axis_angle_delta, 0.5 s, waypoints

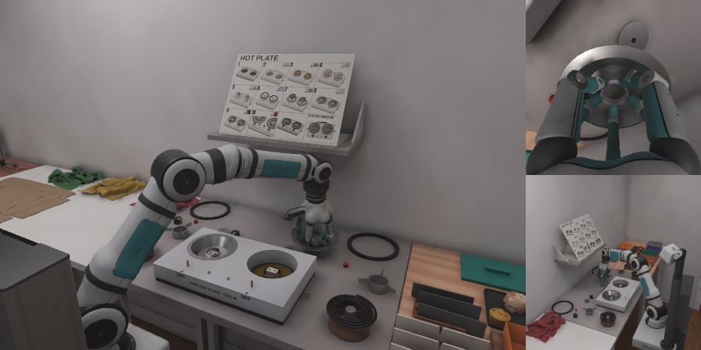R 641 -318 48, 18 4 -98, 98 -2 18, 41, tips 0 -26 146, 27 -9 146, 18 24 146, -17 23 147, -25 -9 147. Base. Camera -315 -622 609, 84 43 -33, 45 -89 -1

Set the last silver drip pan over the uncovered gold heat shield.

position: -9.7 2.9 5.6; rotation: -0.14 0.99 0.04 7.6; gripper: 2.6; thumb: 0.0 0.4 -0.2; index: -0.7 0.3 -0.3; middle: -0.5 -0.7 -0.3; ring: 0.6 -0.8 -0.4; little: 0.8 0.3 -0.3
base: 0.0 0.0 0.0
